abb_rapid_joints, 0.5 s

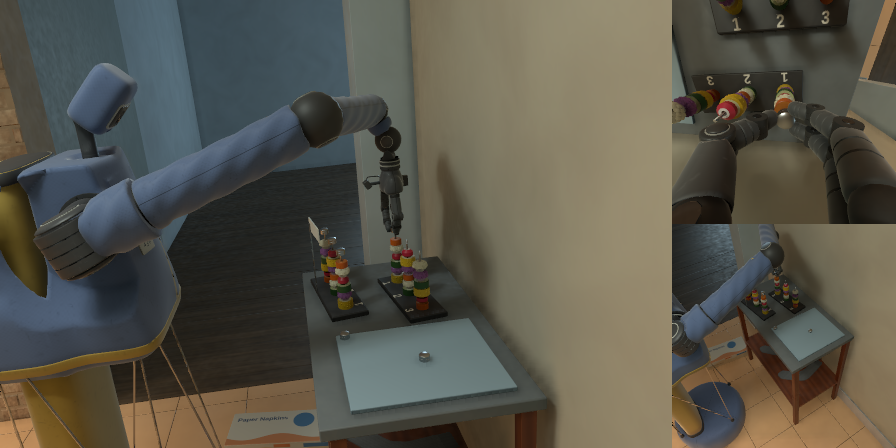R joints 111 -4 -105 71 -82 24 71, 818 209 199, 1 -1 -100, -4 100 -1, 12, tips 0 -19 176, 15 14 177, -15 17 178. Torso joints 613. Base. Camera 555 -1371 736, 5 95 -31, 99 -8 -9
MoveAbsJ [111.2,-3.6,-104.9,70.7,-82.0,24.5,70.9], vmax, fine, tool0;
g_MoveTo 12.1;
Set_thumb [0.0,-18.9,176.3];
Set_index [15.2,14.0,177.2];
Set_middle [-15.2,17.5,178.0];
Set_torso [612.8];
Set_base [0.0,0.0,0.0];

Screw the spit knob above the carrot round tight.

MoveAbsJ [109.3,-3.4,-101.8,69.9,-85.1,21.8,124.6], vmax, fine, tool0;
g_MoveTo 0.3;
Set_thumb [0.0,-1.1,168.8];
Set_index [15.2,2.9,172.5];
Set_middle [-15.2,2.6,172.4];
Set_base [0.0,-0.1,0.0];
